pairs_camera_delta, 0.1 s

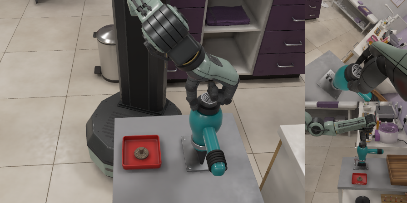R 137 0 774, 0 73 69, 97 -16 17, 32, tips 18 20 149, 21 91 150, 8 52 81, -13 49 72. Base. Camera 747, 0 -73 -68

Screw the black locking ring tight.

position x=+0 y=+0 z=+0 rotation rx=+0.0 ry=+11.3 rz=+10.6 grip=-14 thumb thumb_x=+5 thumb_y=+36 thumb_z=-9 index index_x=+4 index_y=-35 index_z=-9 middle middle_x=+0 middle_y=+0 middle_z=-4 ring ring_x=+0 ring_y=+1 ring_z=-3 | base forward=+0 left=+0 turn_left=+0.0
